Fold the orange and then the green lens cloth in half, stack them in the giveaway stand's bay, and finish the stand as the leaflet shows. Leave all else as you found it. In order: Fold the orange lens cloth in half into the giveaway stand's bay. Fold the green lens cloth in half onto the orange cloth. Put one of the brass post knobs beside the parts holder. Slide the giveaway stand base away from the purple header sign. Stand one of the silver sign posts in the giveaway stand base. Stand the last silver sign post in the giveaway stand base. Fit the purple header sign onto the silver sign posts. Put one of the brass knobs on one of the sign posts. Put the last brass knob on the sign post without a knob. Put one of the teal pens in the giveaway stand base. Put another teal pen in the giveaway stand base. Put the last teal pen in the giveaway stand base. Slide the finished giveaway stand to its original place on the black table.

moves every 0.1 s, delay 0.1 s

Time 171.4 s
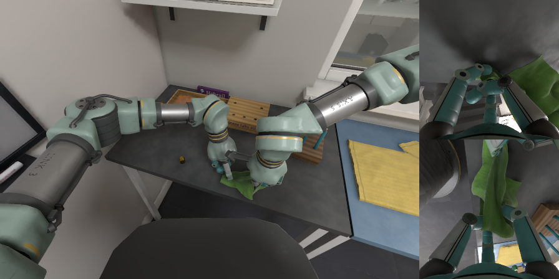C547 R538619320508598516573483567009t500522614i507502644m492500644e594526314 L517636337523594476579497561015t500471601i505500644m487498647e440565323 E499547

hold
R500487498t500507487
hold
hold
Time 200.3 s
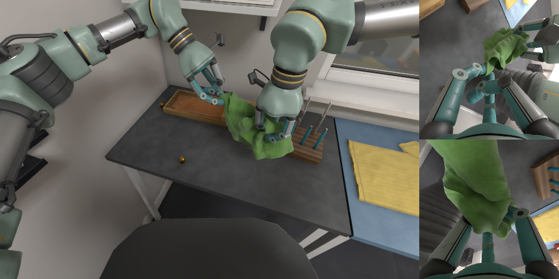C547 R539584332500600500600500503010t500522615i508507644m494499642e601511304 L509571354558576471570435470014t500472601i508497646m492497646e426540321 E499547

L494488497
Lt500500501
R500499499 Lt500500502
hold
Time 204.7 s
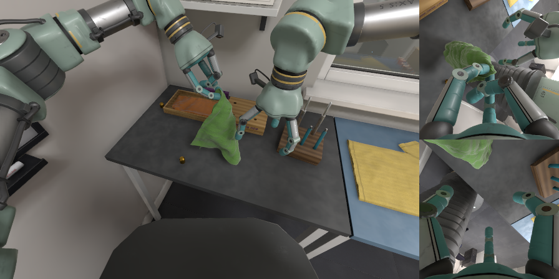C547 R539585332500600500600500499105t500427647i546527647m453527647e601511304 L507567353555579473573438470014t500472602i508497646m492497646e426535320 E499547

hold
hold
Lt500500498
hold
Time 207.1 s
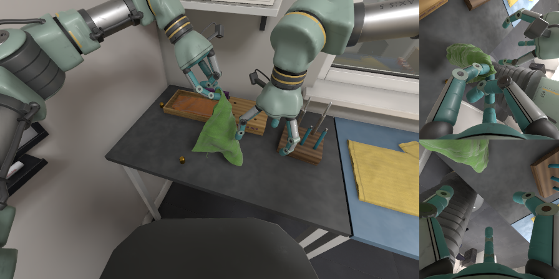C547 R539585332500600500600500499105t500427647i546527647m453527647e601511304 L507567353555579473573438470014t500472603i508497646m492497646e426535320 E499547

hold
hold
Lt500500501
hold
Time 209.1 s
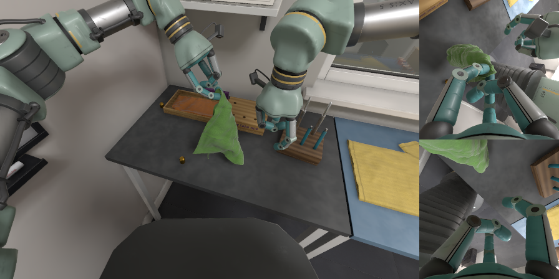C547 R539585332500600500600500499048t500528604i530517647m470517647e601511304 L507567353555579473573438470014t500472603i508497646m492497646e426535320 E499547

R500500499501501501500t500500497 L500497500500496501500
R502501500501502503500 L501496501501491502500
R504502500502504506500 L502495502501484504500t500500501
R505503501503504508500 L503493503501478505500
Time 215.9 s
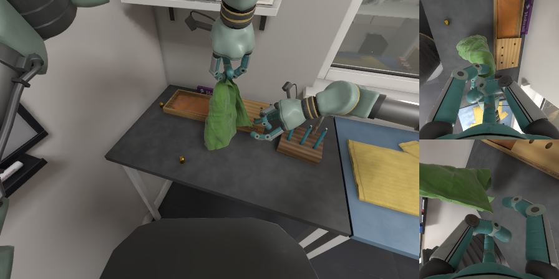C547 R536600361423558526554582481048t500528603i530517647m470517647e627553292 L511558362495593537482463591014t500472602i508497646m492497646e449505313 E499547

R487499503 Lt500500499
R490498502 Lt500500498
hold
hold
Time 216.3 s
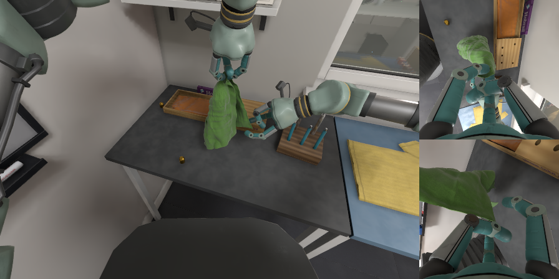C547 R532600363423558526554582481048t500528602i530517647m470517647e624553295 L511558362495593537482463591014t500472601i508497646m492497646e449505313 E499547

Lt500500501
hold
Lt500500502
hold
R498499498
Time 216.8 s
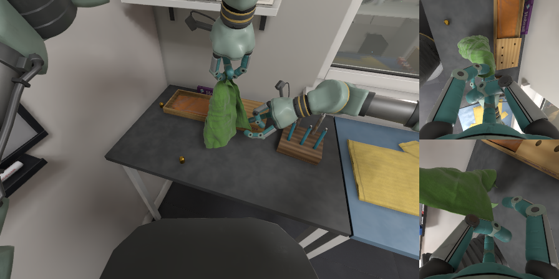C547 R532600363423558526554582481048t500528602i530517647m470517647e624553295 L511558362495593537482463591014t500472602i508497646m492497646e449505313 E499547

R497498497
R494497496 Lt500500499
R492496495 Lt500500498
R491496495
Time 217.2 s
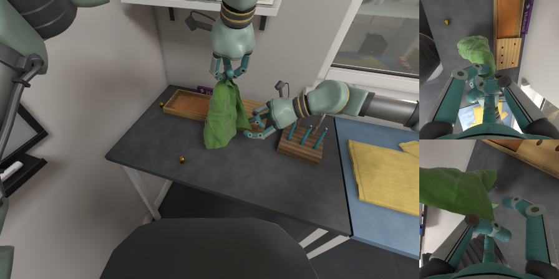C547 R531600362423558526554582481048t500528603i530517647m470517647e624552295 L511558362495593537482463591014t500472602i508497646m492497646e449505313 E499547

R492497495
R494497496 Lt500500501
hold
Lt500500502
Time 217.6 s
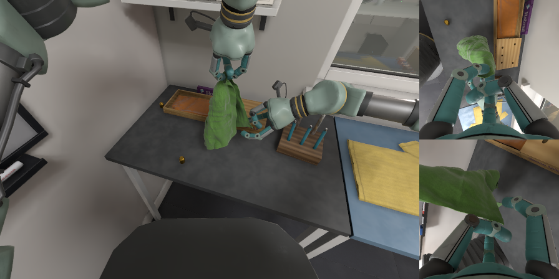C547 R529599361423558526554582481048t500528602i530517647m470517647e623552296 L511558362495593537482463591014t500472601i508497646m492497646e449505313 E499547

Lt500500501
hold
hold
Ri493496500m507496500 Lt500500499
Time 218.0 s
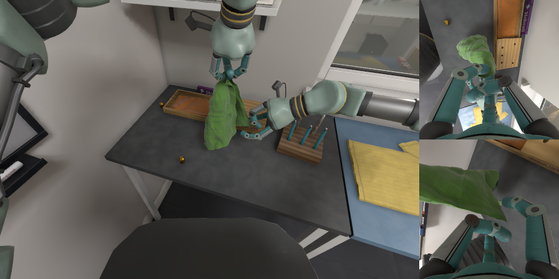C547 R529599361423558526554582481048t500528603i530517647m470517647e623551296 L511558362495593537482463591014t500472603i508497646m492497646e449505313 E499547

Ri491495502m509495502 Lt500500498
Ri491495502m509495502
Ri489494500m510494500
Ri487492498m513492498 Lt500500501
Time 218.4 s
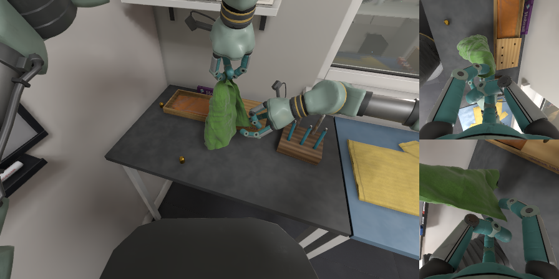C547 R529599361423558526554582481038t500528602i523513649m477513648e623551296 L511558362495593537482463591014t500472601i508497646m492497646e449505313 E499547

Ri486492496m514492497
Ri488493496m513493496 Lt500500502
Lt500500501
hold
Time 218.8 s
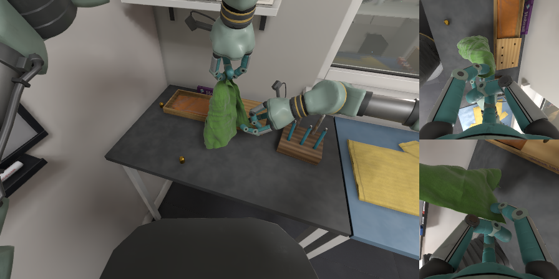C547 R529599361423558526554582481015t500528602i508505646m492505646e623551296 L511558362495593537482463591014t500471602i508497646m492497646e449505313 E499547

hold
Lt500500499
Rt500500499 Lt500500498
hold
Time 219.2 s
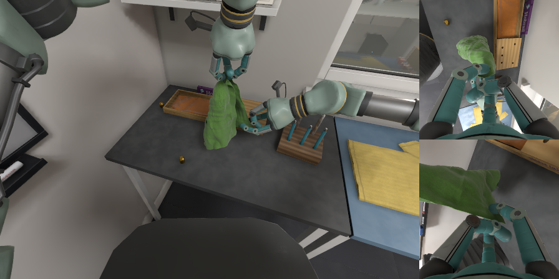C547 R529599361423558526554582481014t500528602i508503645m492503646e623551296 L511558362495593537482463591014t500472602i508497646m492497646e449505313 E499547

hold
R499497498500500499500t500500501 L497499498500503500500t500500501
R500496497499500497500 L496500498499507500500
R501493494498500494500 L493501498498514500500t500500502
R503490492497500491500 L490501498496520500500
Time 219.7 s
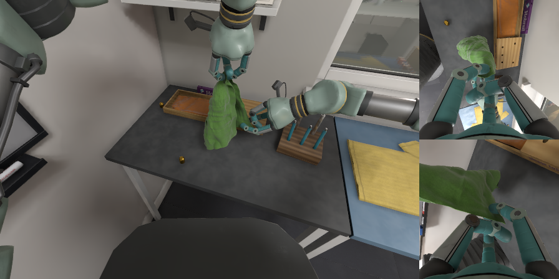C547 R529599361423558526555581481014t500528602i508503645m492503646e623551296 L511558362496593537485463592014t500471601i508497646m492497646e448505313 E499547

R504488490497500489500t500500499 L488502498495525500500
R505488490496500487500t500500498 L488502498495528500500
R505488489496500487500 L488502498495529501500t500500499
R505487489495500487500 L488503498495529501500t500500498
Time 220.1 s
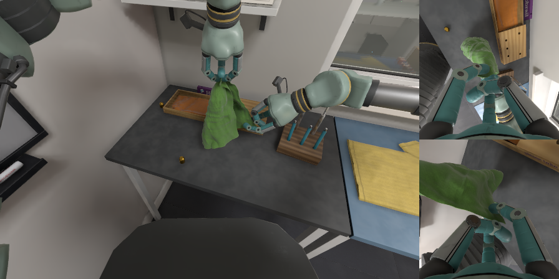C547 R531596358430567524564574478014t500528602i508503645m492503646e622543296 L508560362504595532508467594014t500472603i508497646m492497646e441507314 E499547

R505486489495500487500 L489503498495529502500
R505486489495500487500t500500501e488470505 L489504498495529502500
R504486490496500487500t500500502e487470505 L489504497496529503500t500500501
R504486490496500487500e487473505 L489504497496530503500
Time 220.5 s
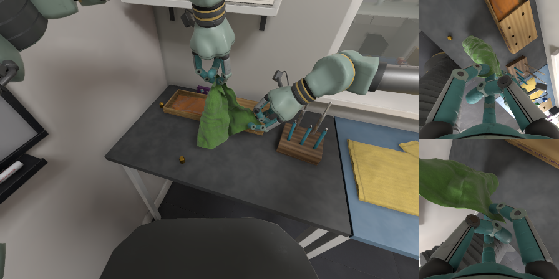C547 R533593355441578520574563474014t500528601i508503645m492503646e620534297 L505561361512596524539473588014t500471601i508497646m492497646e436510314 E499547

R503486490496500487500e486475505 L490504497496530503500
R503486490496500487500 L490504498496530503500t500500501
R503485490496500487500t500500499 L491505497496529504500
R502484490495500487500t500500498 L491506497497529504500
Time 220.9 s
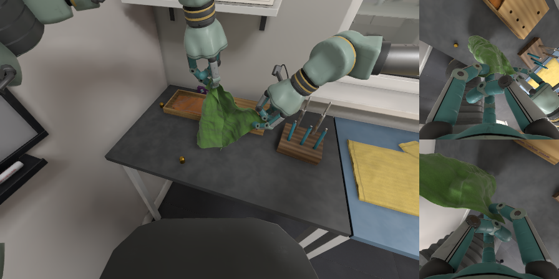C547 R535590352452586516582550473014t500528603i508503645m492503646e617526299 L503564361515598515567479571014t500471602i508497646m492497646e434513315 E499547

R502484490495500487500 L492506496498529505500t500500499
R501484490495500487500 L493506496498530505500t500501498
R501484490496500487500 L493506496498530505500
R501484490496500487500t500500501 L493507496498530505500
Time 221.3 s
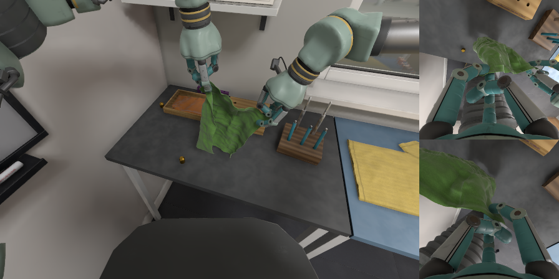C547 R536584349465593511588536470014t500528601i508503645m492503646e611517299 L500565360513599507588485546014t500472602i508497646m492497646e434512315 E499547

R501483491496500487500t500500502 L493507496499529505500
R501483491496500487500 L493508496499529505500t500499501
R500483491496500487500 L494508496500529505500t500499502
R500483491496500487500 L494508496501529505500
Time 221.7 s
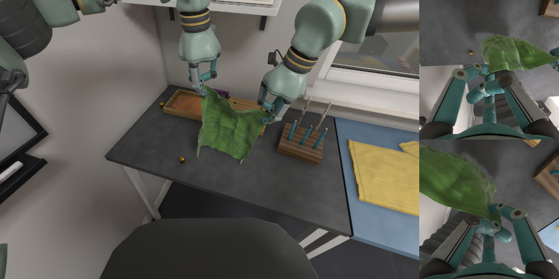C547 R537580346479598507592522468014t500528602i508503645m492503646e605509300 L498568359509600501599491514013t500472601i508497646m492497646e435513316 E499547

R500483491495500487500t500500499 L494508496501529505500
R500484492496500488500t500500498 L494507496501527505500
R499487493497500490500 L496505496501522504500t500500499
R499490494498500493500 L497503496500516503500t500501498
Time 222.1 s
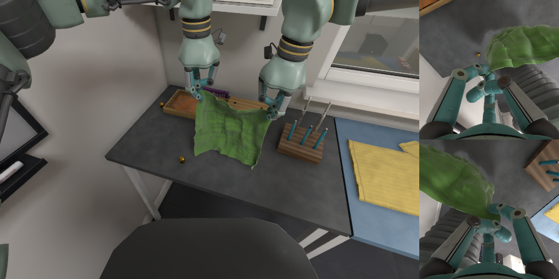C547 R538575343494600502594507468014t500528602i508503645m492503646e597502300 L496571358503600500598497482014t500471603i508497646m492497646e437512316 E499547

L498501497500509502500
R500496497499500498500t500500501
Rt500500502
Lt500499501
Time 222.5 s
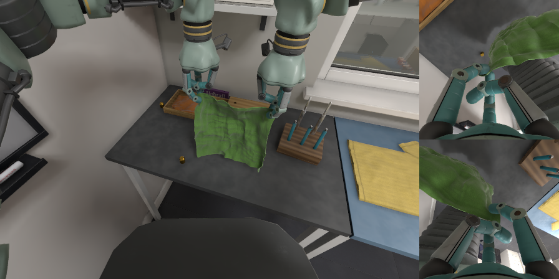C547 R538572342500600500595500468014t500528601i508503645m492503646e594499300 L495572357500600500595500468013t500472601i508497646m492497646e438512316 E499547

R499499499 Lt500499502
hold
Rt500500499
Rt500500498
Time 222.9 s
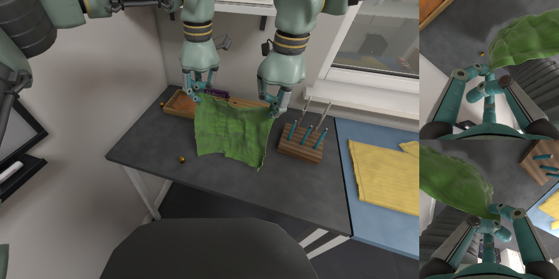C547 R538572342500600500595500467014t500528603i508503645m492503646e593499300 L495572357500600500595500468014t500471602i508497646m492497646e438512316 E499547

Lt500500499
Lt500501498
hold
Rt500500501
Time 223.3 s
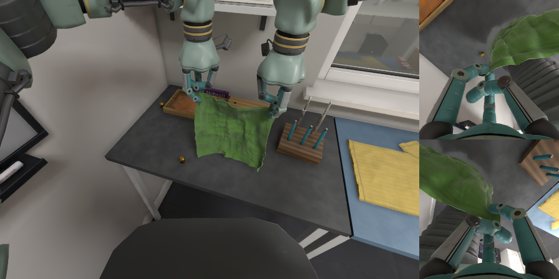C547 R538572342500600500595500467014t500528601i508503645m492503646e593499300 L495572357500600500595500468014t500472601i508497646m492497646e438512316 E499547

Rt500500502 Lt500500501
R499499497 L499499497
R498499494 L497500494
R497500489 L495501490
R495501483t500500499 L493502483t500500501
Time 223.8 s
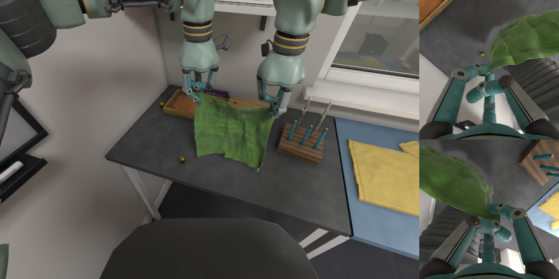C547 R538573342500600500595500467014t500528603i508503645m492503646e593499300 L495572357500600500595500468014t500472602i508497646m492497646e437512316 E499547

R493503477t500500498 L491503478
R492504474 L490503474t500500499
R492505473 L489505474t500500498
R493507475 L490507475
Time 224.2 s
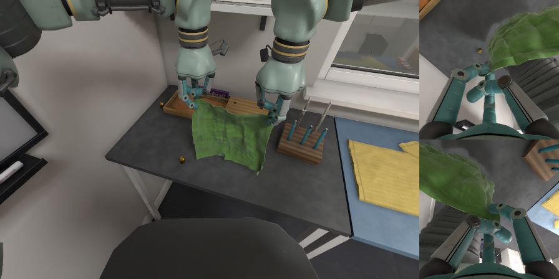C547 R536574336500600500595500467014t500528601i508503645m492503646e595499299 L493573351500600500595500468013t500472602i508497646m492497646e432512315 E499547

R494509479t500500501 L491510479
R495513483t500500502 L494513484t500500501
R496515488e497504506 L496516489
R498518493 L498518493t500500502
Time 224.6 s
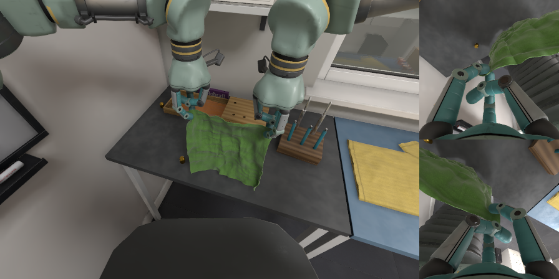C547 R535577329500600500595500467014t500528602i508503645m492503646e596499299 L490577344500600500595500468014t500472601i508497646m492497646e426513314 E499547

R500519499 L499519498501500500500
R502521505t500500499 L501521504501500499500
R503522510t500500498 L503522510502500499500
R504522513 L505523514502500499500t500500498
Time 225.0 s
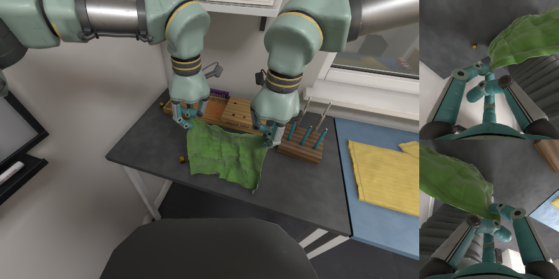C547 R535585328500600500595500468014t500528603i508503645m492503646e596503302 L490584343500600501595500469013t500472603i508497646m492497646e426518315 E499547

R505523515 L506523516502500499500
R507524518 L506523517503500499500
R508524520t500500501 L506524519503500498500
R508525522t500500502 L507525521504500498500
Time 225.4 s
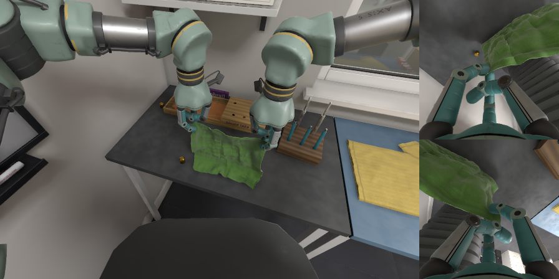C547 R537592333500600500595500468014t500528601i508503645m492503646e596508305 L492592349501600503595499469014t500472601i508497646m492497646e428523317 E499547

R508525523 L508525523504500498500t500500501
R508526524 L508526524504500498500t500500502
R509526525 L508526525504501498500
R509526525t500500499 L508526524504500498500
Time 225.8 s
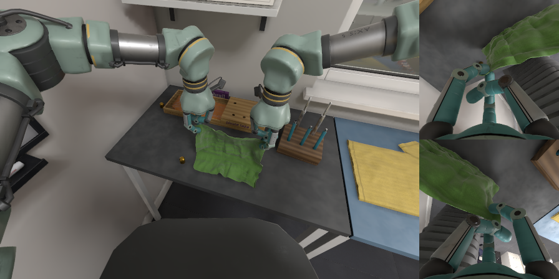C547 R539601341500600499595500468014t500528603i508503645m492503646e596514309 L495601356504600507595499469014t500472602i508497646m492497646e431530320 E499547

R509526525t500500498 L508526524504500498500
R508526524 L508525524504500498500t500500498
R508525523 L508525523504500498500
R508524523 L508524522504500498500
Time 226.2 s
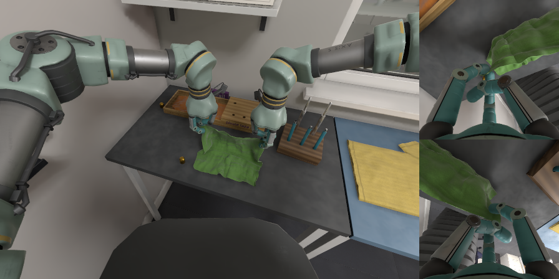C547 R542610350500600499595500468014t500528601i508503645m492503646e594521313 L497610365506599510595498468014t500472602i508497646m492497646e435537322 E499547

R508522522t500500501 L508523522503500498500
R507522521t500500502 L507522521503500498500
R507521521e493525510 L507521521503500498500t500500501
R507521521e493527510 L507521521503500498500t500500502
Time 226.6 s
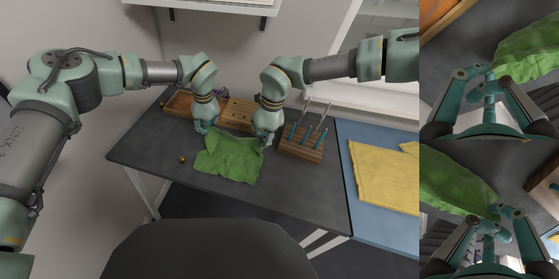C547 R545618357500600499595500468014t500528602i508503645m492503646e593528316 L500618373508599514595497468014t500472601i508497646m492497646e440544324 E499547

R507521521e493527509 L507521521503500498500
R507521521t500500499e491528510 L507521521503500499500
R507521521t500500498e490526509 L506521520503500499500
R507520520e488524509 L506520519503500499500t500500498
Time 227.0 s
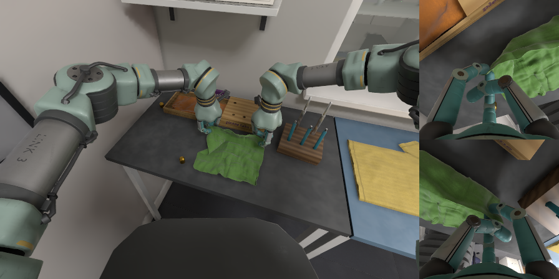C547 R547626365500600499595500468014t500528603i508503645m492503646e591535318 L503625380509598516595496468013t500472603i508497646m492497646e446551324 E499547

R506518517 L505518517503500499500
R505513513 L504514513
R503509508t500500501 L503508508502500499500
R501503504t500500502 Lt500500501
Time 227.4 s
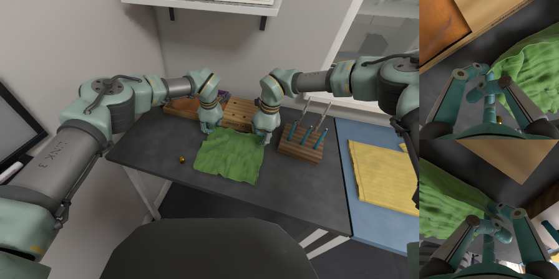C547 R550632371500600499595500468014t500528601i508503645m492503646e588542320 L505632386510598519595496468014t500472601i508497646m492497646e452557324 E499547

L500500500
Lt500500502
Lt500500501
Rt500500499
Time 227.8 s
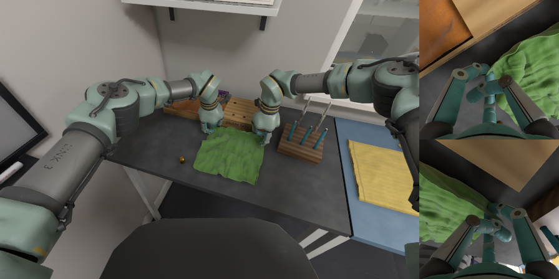C547 R550633372500600500595500468014t500528603i508503645m492503646e587543321 L505633388511597520595496468014t500472602i508497646m492497646e453558324 E499547

Rt500500498
R500497500501500499500 L499498500t500500499
R500496501502500499500 L499496502502500499500t500500498
R501492503505500498500 L500494505503500498500
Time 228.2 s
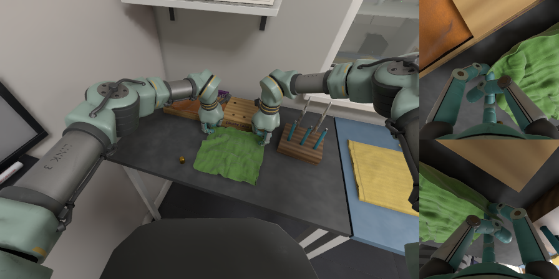C547 R550633372500600500595500468014t500528601i508503645m492503646e587543321 L505633388511597520595496468014t500472602i508497646m492497646e453558324 E499547

R502490505506500498500t500500501 L500492507505500497500
R502487507508500498500t500500502 L501491509505500497500t500500501
R502487507508500497500 L501491510506500497500
R502488506507500497500 L500492509505500497500t500500502
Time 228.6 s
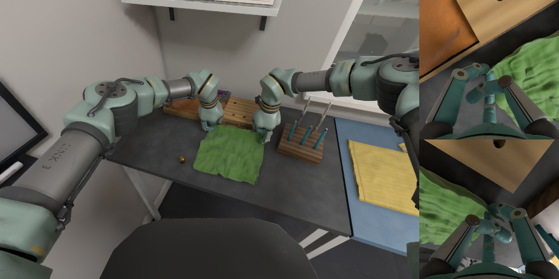C547 R551631374502600506595500468014t500528602i508503645m492503646e588541320 L506632391513596524595495468014t500472601i508497646m492497646e452558324 E499547

R502491504505500498500 L500494506504500498500t500500501
R501494502503500499500t500500499 L499496503
R500496501t500500498
Lt500500499
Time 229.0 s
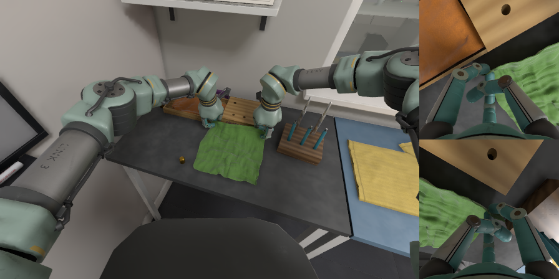C547 R552628377504599512595500468014t500528603i508503645m492503646e589538320 L506630394515595528594494468014t500472603i508497646m492497646e452558324 E499547

Lt500500498
hold
Rt500500501
Rt500500502 Lt500500501
Li507494501m494495501
Lt500500502i510493501
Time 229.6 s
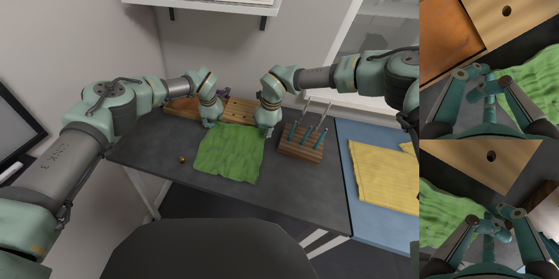C547 R552628377504599513595500468014t500528602i508503645m492503646e589538320 L506630394515595529594494468014t500472601i508497646m492497646e452558324 E499547

Li510493501
Rt500500499 Li508495501
Rt500500498
Lt500500498
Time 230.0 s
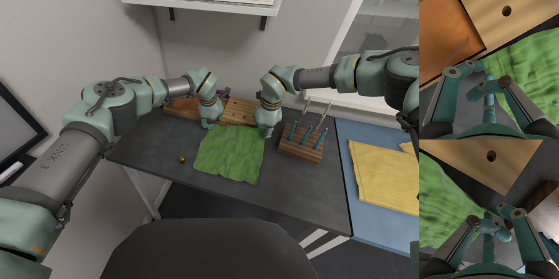C547 R552628377504599513595500468014t500528602i508503645m492503646e589538320 L506630394515595529594494468027t500472603i518489647m487492647e452558324 E499547

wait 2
Rt500500501
Rt500500502 Lt500500501
hold
Lt500500502
Lt500500501
